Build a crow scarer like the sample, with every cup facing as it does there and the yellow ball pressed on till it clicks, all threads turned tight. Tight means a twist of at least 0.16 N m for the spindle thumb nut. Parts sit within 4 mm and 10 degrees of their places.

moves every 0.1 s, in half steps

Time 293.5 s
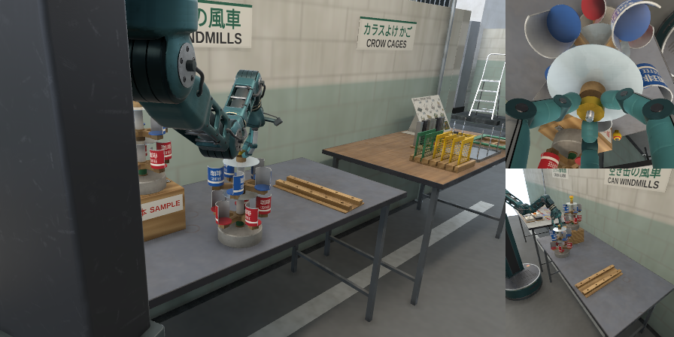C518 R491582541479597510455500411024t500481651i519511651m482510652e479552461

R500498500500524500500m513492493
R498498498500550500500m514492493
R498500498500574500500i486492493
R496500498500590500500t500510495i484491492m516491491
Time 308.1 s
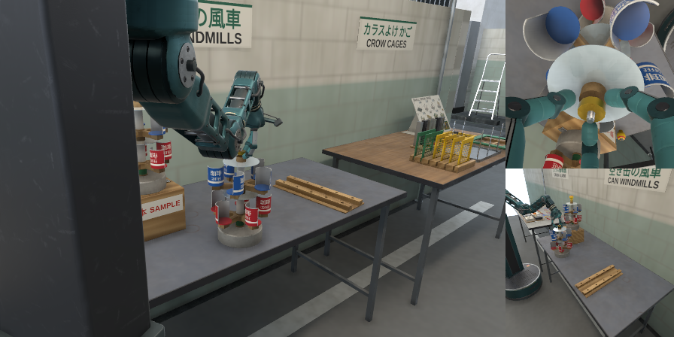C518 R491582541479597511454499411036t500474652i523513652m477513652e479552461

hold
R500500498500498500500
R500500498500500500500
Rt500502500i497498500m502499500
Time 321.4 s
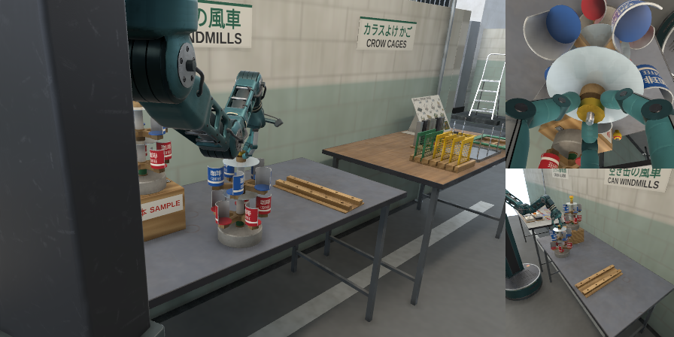C518 R491582541478597510455499411025t500481651i519511652m481511652e480552461

Rt500513494i479488488
R500498502500504500500m521488488
R500496500500524500500t500511495
R498496498500546500500
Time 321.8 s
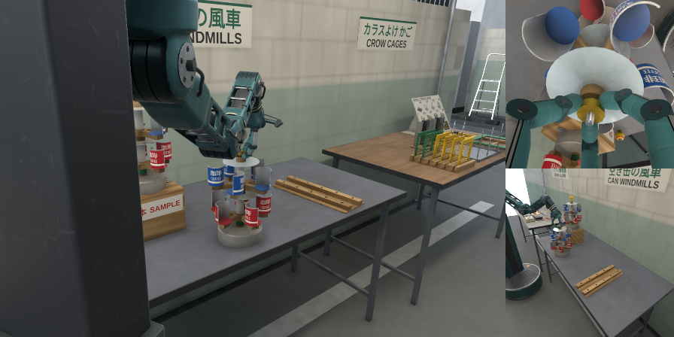C518 R491583541479597512449499414023t500482650i518510652m482511652e479552460

R498498498500570500500
R496498498500588500500
R496498498500596500500
R494498500500596498500
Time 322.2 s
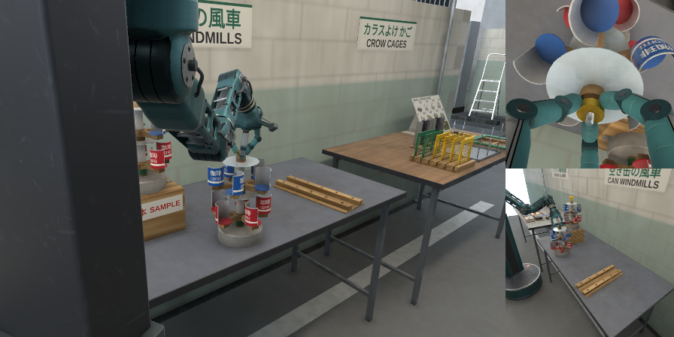C518 R491583541488597521410499457023t500482651i518510652m482511652e472553461

R494498502500596498500
R494498502500592498500
R494498502500576500500
R496498504500556500500
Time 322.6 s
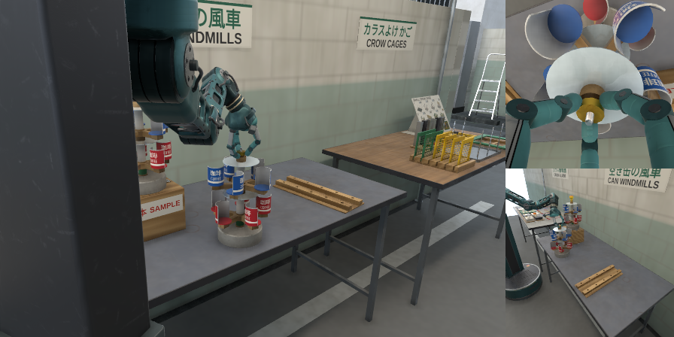C518 R491583540504597523402500519023t500482651i518510652m482510652e466544467

R498498504500532500500
hold
hold
R498498504
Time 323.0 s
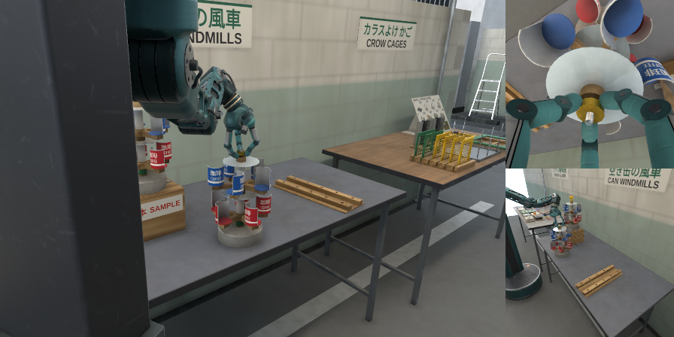C518 R491583540507597522405500532023t500482651i518510652m482510652e466540469

Rt500508496i484492492m516492492
Rt500503499i494497498m506497498
R498498504500496500500t500499500i501500500m499500500
R498498504500484500500t500499500m499501500
R500498504502468500500t500498500i501501500m498501500
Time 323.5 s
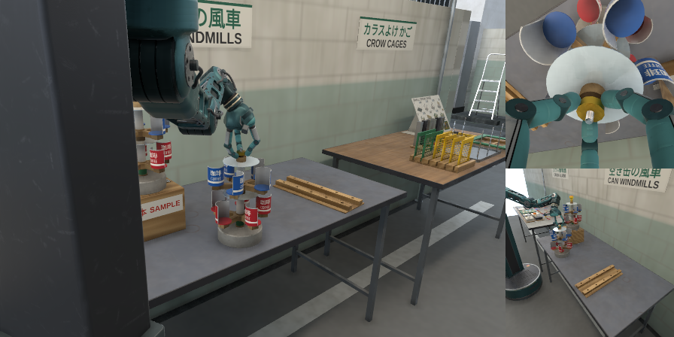C518 R491582541507597522404500528027t500479651i520512653m481511652e466541469

R500500502502438502500t500499499i501501499m498501499
R502500502500410502500t500498499i502501499m497502500
R504500500500398500500
R506500500500396500500
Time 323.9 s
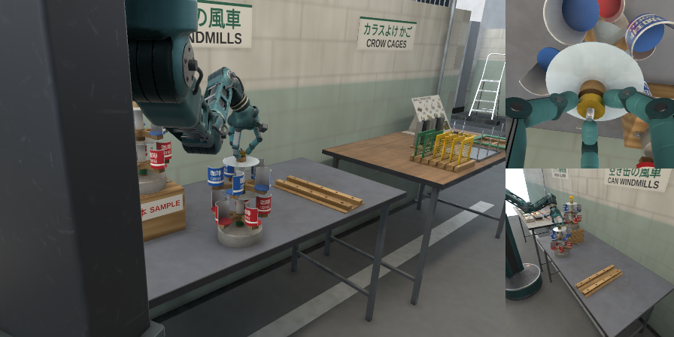C518 R490582541492597523404499471032t500477651i522513652m479512652e470551463

R506502500500396500500
R504500502502400500500
R502500502502422500500t500499501m499501500
R502500502502446500500t500498501
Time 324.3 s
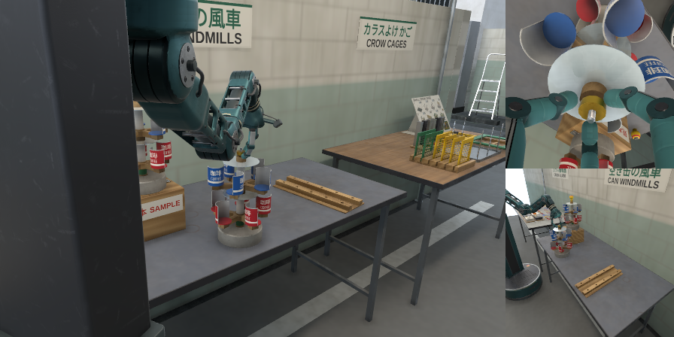C518 R491582541480597513444500417033t500476651i523513652m478513652e478553461

R500500500500472500500t500497501
Rt500497501i501501501
hold
hold
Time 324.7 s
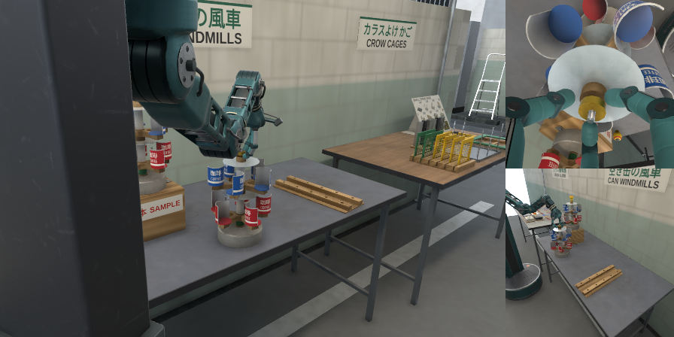C518 R491582541479597511455500411037t500473652i524514653m477513652e480552461

Rt500502500i498499500m502499500
Rt500504500i495497500m504498500
Rt500504500
Rt500504500i495497500m504498500
Rt500504500i500500499m499500500
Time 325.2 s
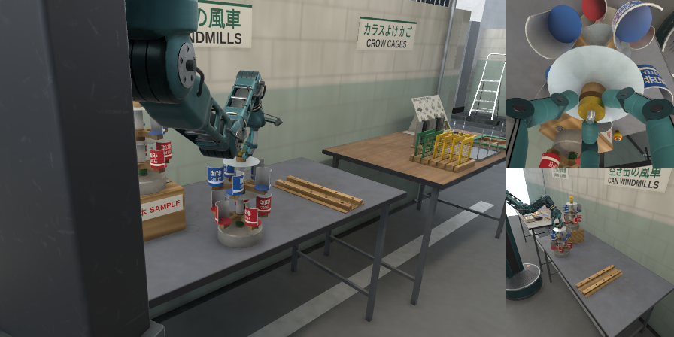C518 R491582541479597511455500411030t500478652i521512653m480512653e480552461

Rt500504500i500500499
Rt500501500i495497498m503498499
Rt500505498i488493496m510494496
Rt500509495i481489492m517490492
R500500500
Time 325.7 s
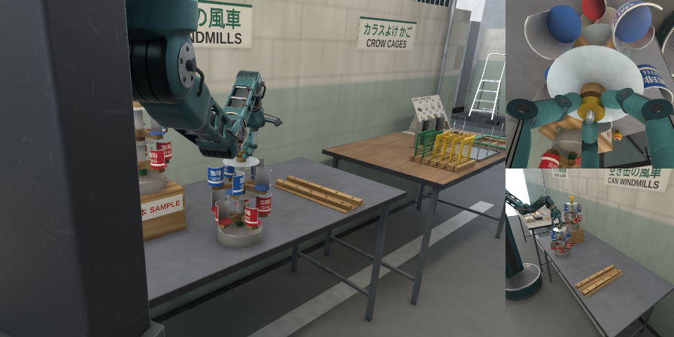C518 R491582541479597510455500411025t500481651i519511653m481511652e479552461

R500500502500504502500t500510495i482489490m517490491
R500500502500522502500t500507497i485491493m513492494
R500498500500544500500t500509496i483490491m515491492
R498500500500566498500t500510495i481489490m517490491
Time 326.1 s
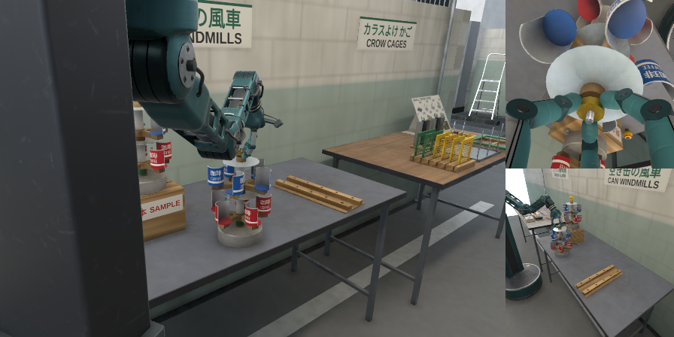C518 R491582541480597513441499419024t500482651i519511652m481511652e478553460

R498500500500582500500t500512494i479488488m519489489
R498500500500588500500
R496500500500590500500
R496500502500592498500
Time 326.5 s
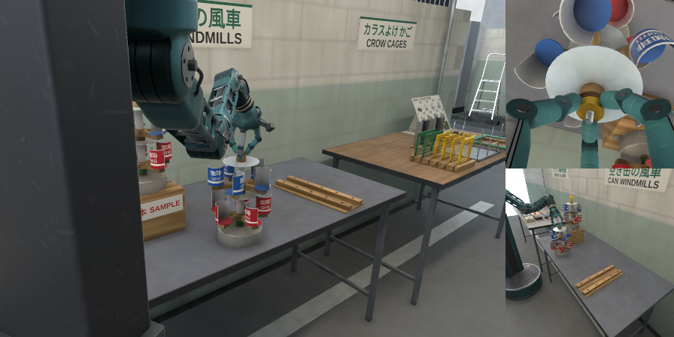C518 R491582541491597522406499467024t500482651i518511652m482510652e471552462

R498498502500588498500
R498498502500572498500
R498498504500554498500
R500498502500530500500
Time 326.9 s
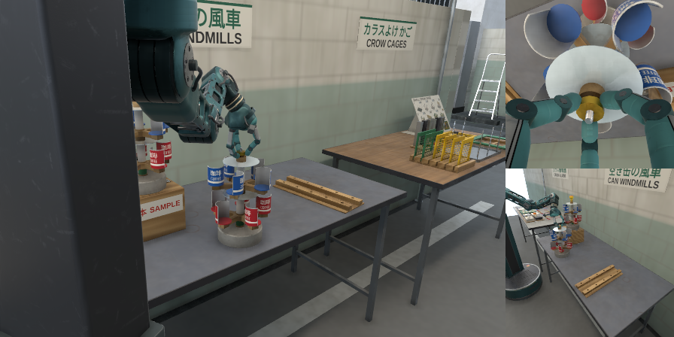C518 R491582541504597523402500519024t500481651i518511652m482510651e466544467

hold
R502498502
hold
Rt500510495i485491492m513492493
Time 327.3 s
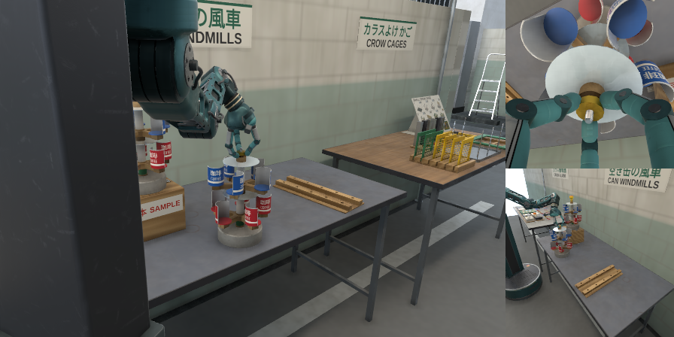C518 R491582541505597523403499523024t500481651i518511652m483510651e466542468

Rt500503499i495497498m505497498
R502500502502498500500t500499500i501500500m499500500
R502500502502486500500t500499500m499501500
R502500502502470500500t500498500i501501500m498501500
R502502500500442500500t500498500i501501500m498501500
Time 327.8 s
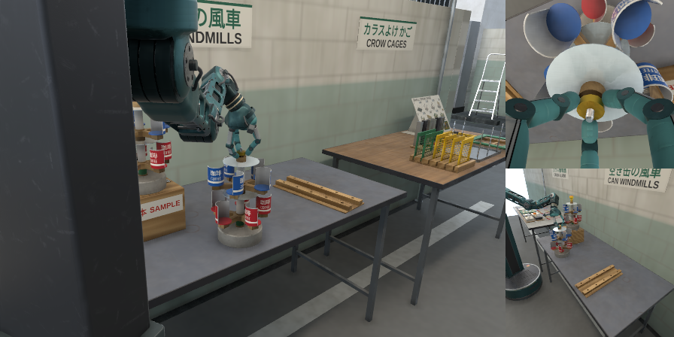C518 R491582541502597524401499513028t500479652i521512653m481511652e467545467

R504502500500418500500t500497500i502501500m497502500
R506502500500406500500i501501499m498501500
R504500500502402500500
R504500500502402500500t500498500m498501500
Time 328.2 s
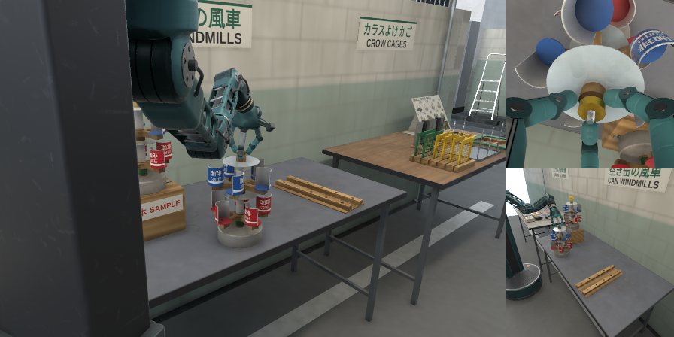C518 R491582541487597520413499451033t500476652i522513652m479512652e473553461

R504500502502406500500i501501500
R502498502502426500500t500498501m498501501
R502498502500450500500t500498501
R500502500500476502500
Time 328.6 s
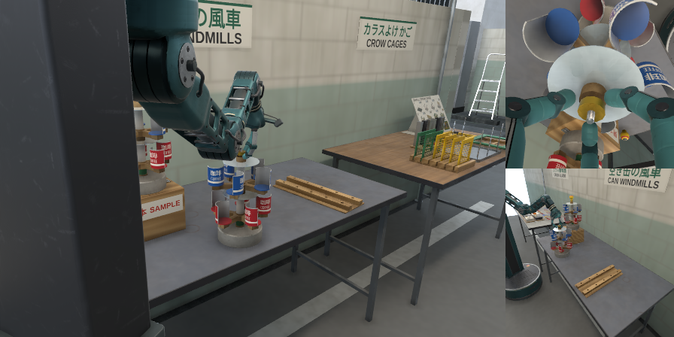C518 R491582541479597511451500413037t500474652i523513652m477513652e479552460

hold
hold
R498498500500500500500
Rt500503500i499499501m503498500
R500500500t500505500i497498501m505497500
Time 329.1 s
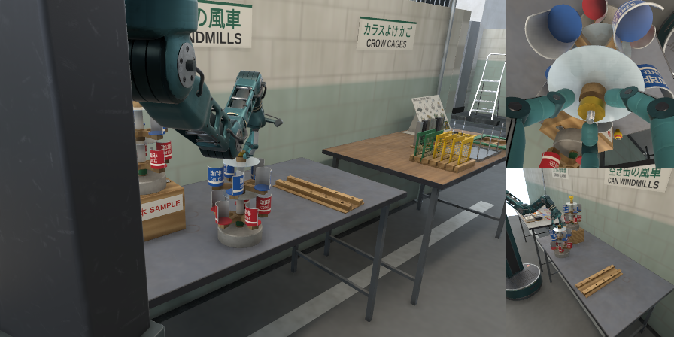C518 R491582541478597511455500411037t500473653i523513652m477513653e480552460

Rt500505500
Rt500505500i495497500m505497500
Rt500505500i495497500m501500500
Rt500502499i496498498m504498498
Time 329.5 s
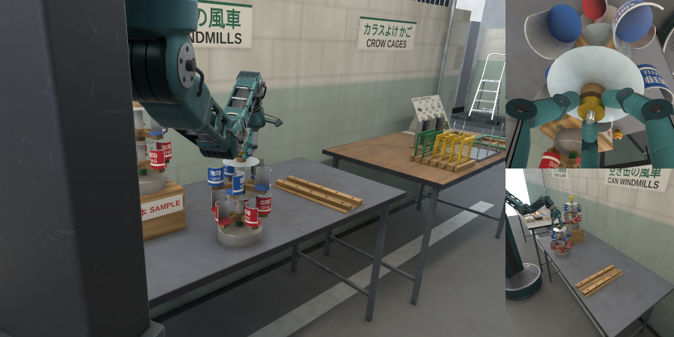C518 R491582541478597511454500411027t500480653i520511653m481511653e480552460

Rt500506497i490494495m510494495
Rt500510494i484491491m517490491
R500500500500502500500t500512494i483490490m518490490
R500498498500516500500
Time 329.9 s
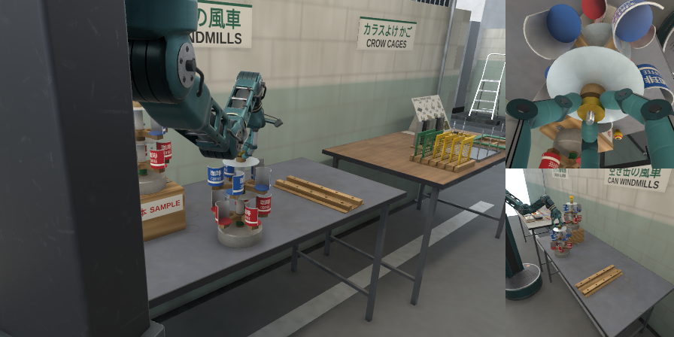C518 R491582541478597511454500411023t500482651i518511652m482510652e480552460

R500498498500534500500t500510495i484491491
R500498498500550500500
R498498498500560500500
R498498498500554498500
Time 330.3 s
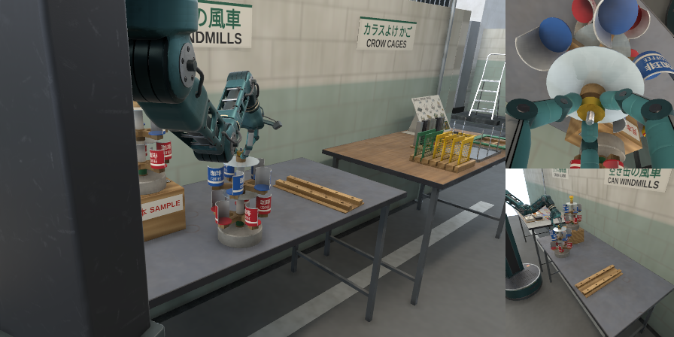C518 R491583541482597517428499431023t500482651i518511652m482510652e476554460

R498498498500540498500t500511495i483490491m517490491
R500498498500520500500
Rt500512494i481489490m519489490
R500498500500502500500
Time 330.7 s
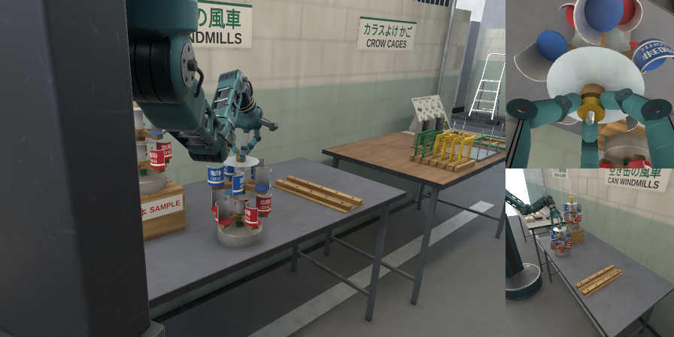C518 R491583541486597520416500445023t500482651i518511652m482510652e473554461

Rm519489489
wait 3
R500496498
hold
hold
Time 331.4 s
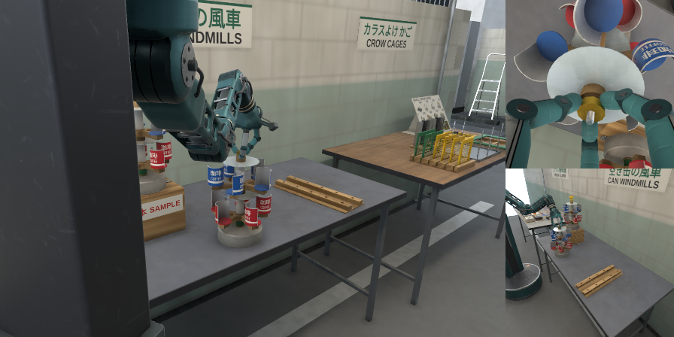C518 R491582541487597520416500446023t500482651i518511652m483510652e473554461

R498496498500498500500t500509496i486491493m514492493
R498496498500496500500t500503499i495497498m505497498
R500496500500488500500t500499500i501500500m499500500
R500496500500476500500t500499500m499501500
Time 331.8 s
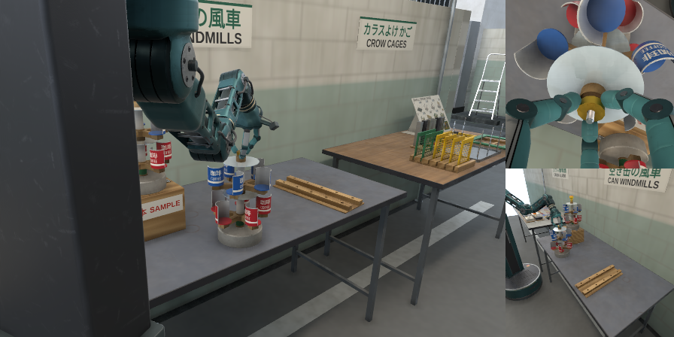C518 R491582541486597519420500440026t500480652i520512652m481511652e474554461

R500496500500452500500t500498500i501501500m499501500
R502498500500434500500t500498500i501501500m498501500
R502500502500440500500t500497499i503502499m497502499
R502500502500458502500
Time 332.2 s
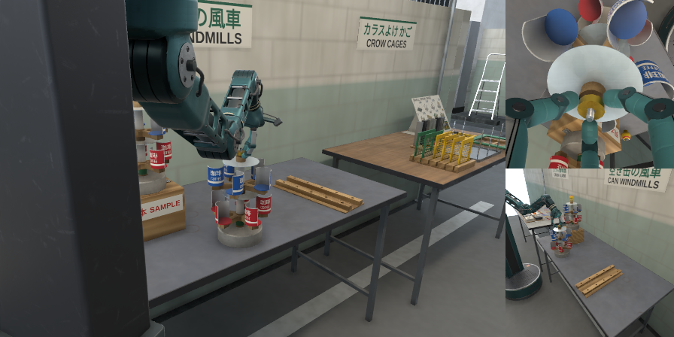C518 R491582541480597511450500413031t500477651i522513652m479512652e478552461

R500500500500480502500t500498500m498501500
R502498500502494500500t500498501i501500501m498501501
R500500500t500497501i500500501
Ri500500501
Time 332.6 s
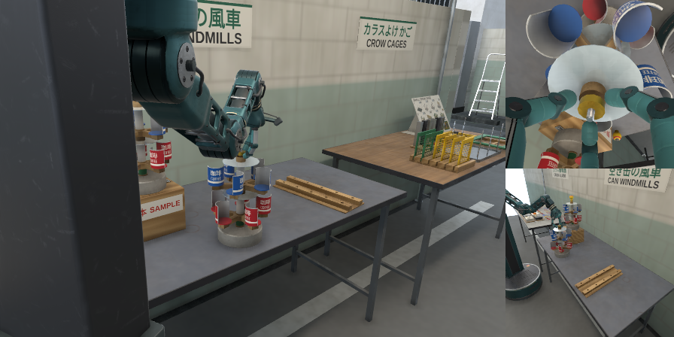C518 R491582541479597511455500411036t500474652i523514652m477513652e480552461

Rt500498501
hold
R500502500
hold
hold
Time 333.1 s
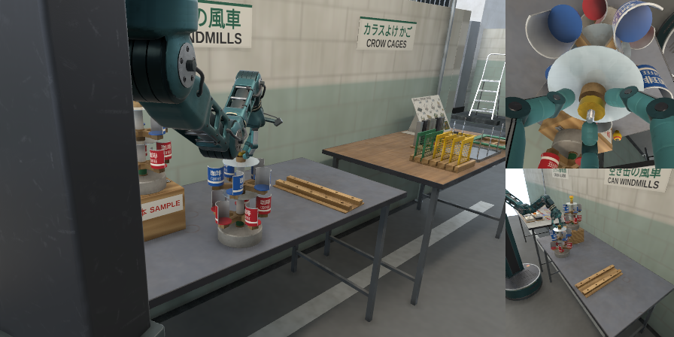C518 R491582541479597511455500411037t500473653i523514653m477513652e479552461

hold
Rt500505500i496497500m504497500
hold
Rt500506500i495497500
Rt500505500i495497500m505497500
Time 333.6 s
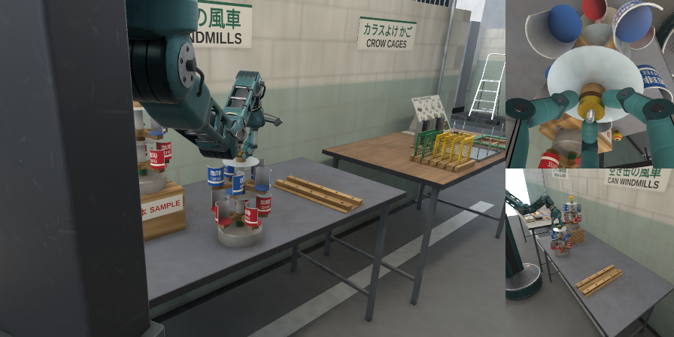C518 R491582541479597511455500411029t500478653i521512653m480511653e479552461

R500500500t500502499i496498498m503498498
Rt500506497i490494495m509495495
Rt500510495i485491492m514492492
Ri486492493
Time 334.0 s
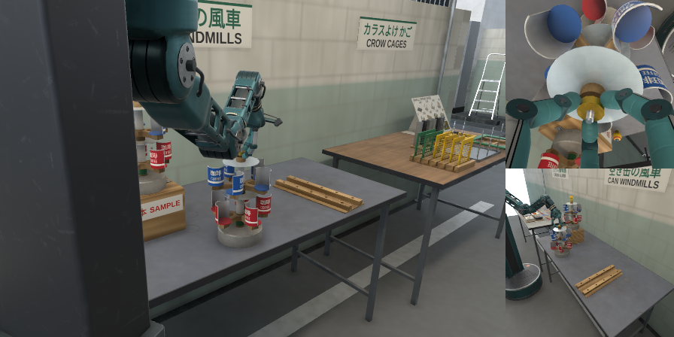C518 R491582541479597511455500411024t500481652i519511652m482510652e479552460

R500498500500502500500
R500498500500508500500t500508496
R500498500500514500500
R500498500500518500500t500509496i486492493m514492493
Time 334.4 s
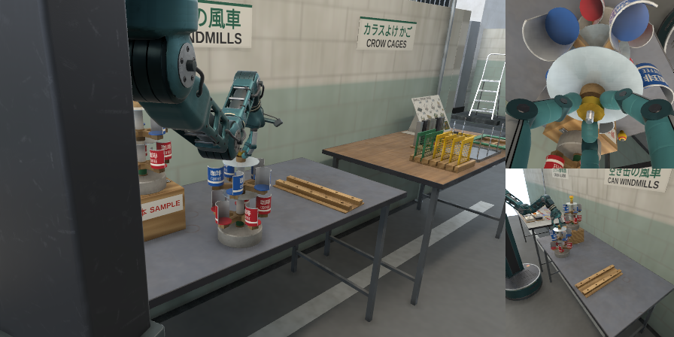C518 R491582541480597512449500414024t500481651i519511652m482511652e479552460

R498498500500518500500t500510495i484491491m516491491
R498498500500516500500t500512494i482490490m518489490
R498498500500510500500i481489489m519489489
hold
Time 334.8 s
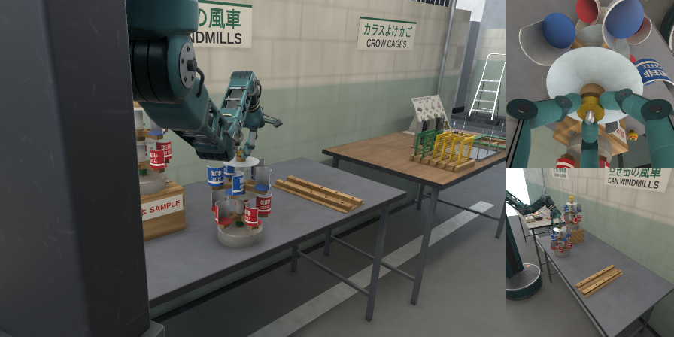C518 R491582541481597514441500419023t500482651i518510652m482510652e477553460

R498498500500502502500
hold
hold
R498502500500522500500t500519489i473485482m528484481
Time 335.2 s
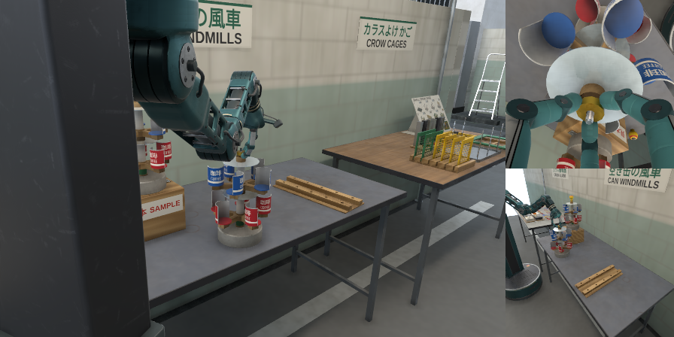C518 R491582541481597514440499420023t500482651i518510652m482510652e478553460

R498504500500540500500t500524486i468482476m533481475
R496504500500532500500i467482476m534481474
R496504502500514500500
Ri468482477
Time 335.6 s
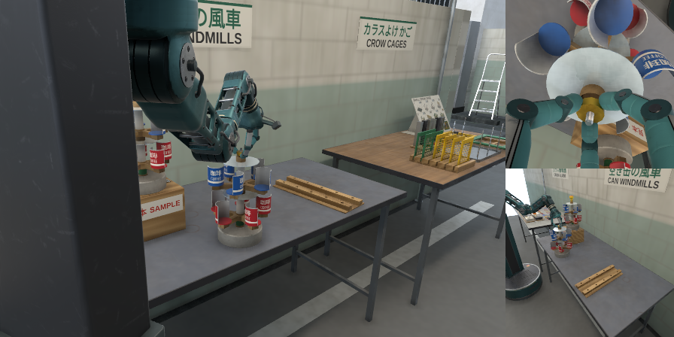C518 R491583541484597517427500432022t500483650i517510651m482510651e475554460

Ri468482477
R496504502500506500500
R496504502500524500500
R496504502500538500500
R496504502500530502500
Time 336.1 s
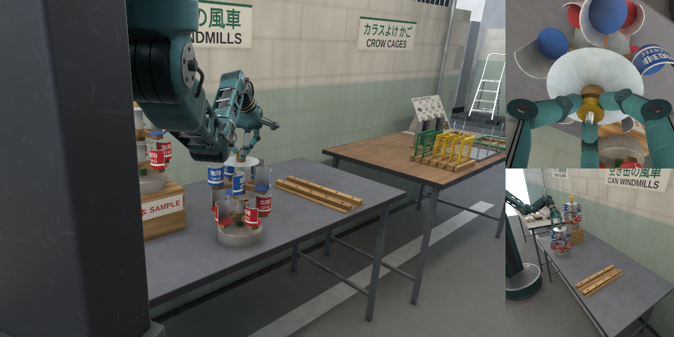C518 R491583541486597519421500439022t500483650i517510651m482510651e473554461

R496504502500514502500i468483477
Ri468483477
Ri468483477
R498504504500506500500i468483478
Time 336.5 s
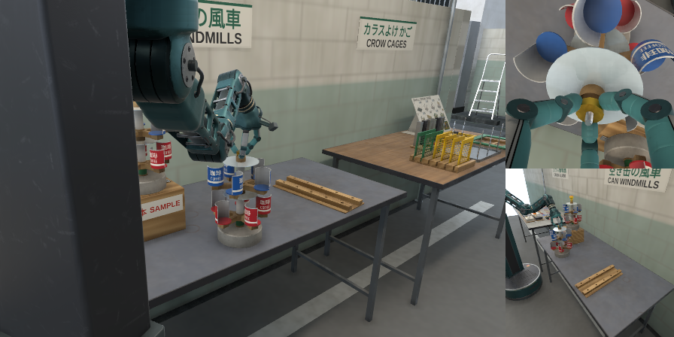C518 R491583541487597520416500446022t500482651i517510651m482510651e473554461

R496504504500524500500i468483478
R496504504500540500500i468483478
R498504504500534500500i468484478
Rt500526485i469484479m531482477
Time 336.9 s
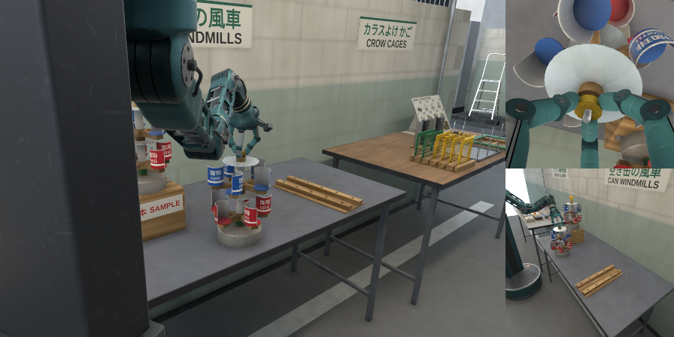C518 R490582541492597522407501463022t500479652i516509650m485509651e470553462

R506504502t500527484i470484479m530483477
Ri470484479
R506504500500506502500t500532480i466482474m533480472
R504504500498524502500t500534478i464480471m536479468
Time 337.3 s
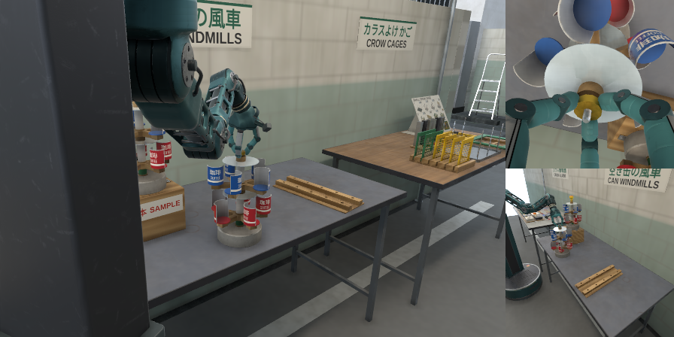C518 R490582541492597523407500464021t500479652i516509650m485509651e470553462

R504504498498540500500t500535477i464480470m536478467
R504504496500532500500i464480470m536478467
R502504496m535478468
Ri465480471m535478468
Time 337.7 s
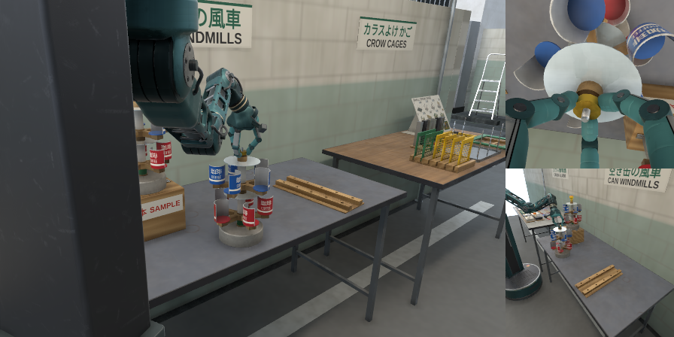C518 R491582542496597524402501481021t500478652i515509650m486508650e469551463

Rm535478468
Ri465479471m534478468
Ri466479471m534478468
Rt500523488i477486485m523485483
Rt500504498i496497498m504497498
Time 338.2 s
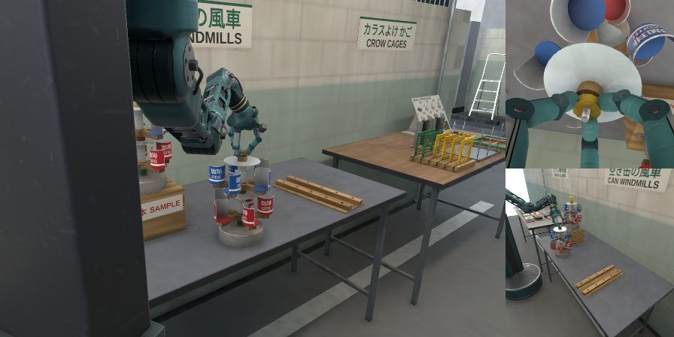C518 R491582542496597524402501481021t500478652i515509650m485508650e469551463

R500504496498504502500t500499500i501500500m499500500
R500504496t500499500i501501500m499501500
Rt500499500i502501500m499501500
Rt500499499i502501500m499501499
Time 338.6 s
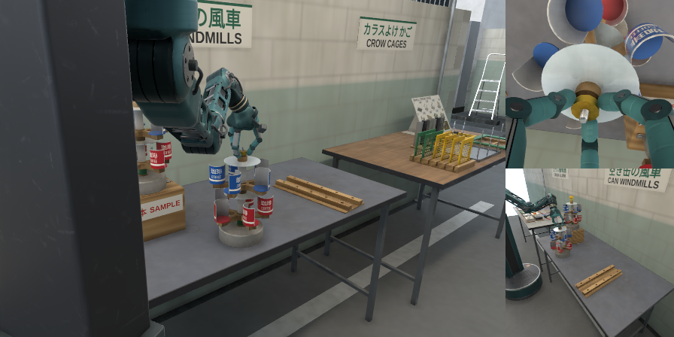C518 R491583541496597523402500483026t500474653i517510650m483510651e469550464

Rt500494499i508505501m492505500
Rt500486500i513508502m484509501
Rt500486500i514508501m483510501
Rt500493500i510506501m490506501
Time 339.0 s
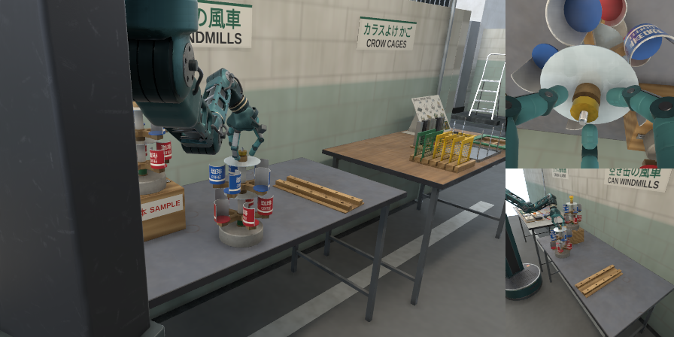C518 R490583541496597523401500483052t500463652i527516652m471517652e469550464

hold
hold
R500498500
R500494500
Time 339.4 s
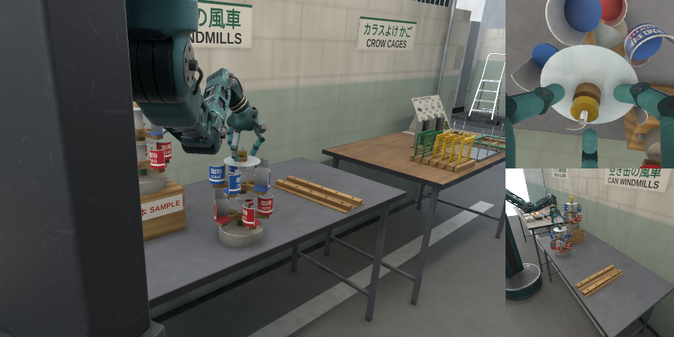C518 R490583541496597523401500483060t500461652i533519652m467519652e469550464

R500494498
hold
hold
hold
R500476500
